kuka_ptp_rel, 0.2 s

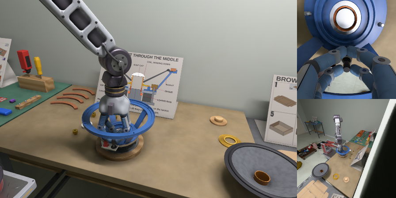R joints 48 15 125 -3 42 35, 573 -310 95, -6 1 -100, 16 -99 -1, 0, tips 19 -5 146, 18 7 146, -18 13 147, -18 -13 147. Torso joints 330. Base. Camera 108 -533 488, 87 21 -45, 26 -96 5

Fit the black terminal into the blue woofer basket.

PTP_REL {A1 0.03, A2 0.18, A3 0.14, A4 -0.02, A5 -0.33, A6 0.00}
